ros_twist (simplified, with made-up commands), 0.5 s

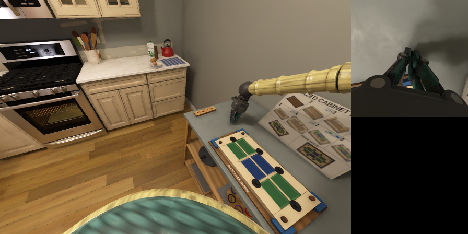R 823 -170 50, 0 0 -100, 20 -98 0, 7. Base. Camera 130 26 619, 69 23 -68, 32 -95 0

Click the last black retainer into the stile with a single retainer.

twist: {linear: {x: -0.197, y: -0.013, z: 0.085}, angular: {x: 0.00, y: 0.00, z: 0.00}}
gripper: {position: 0.000}
cmd_vel: {linear: {x: 0.000, y: 0.000}, angular: {z: 0.000}}
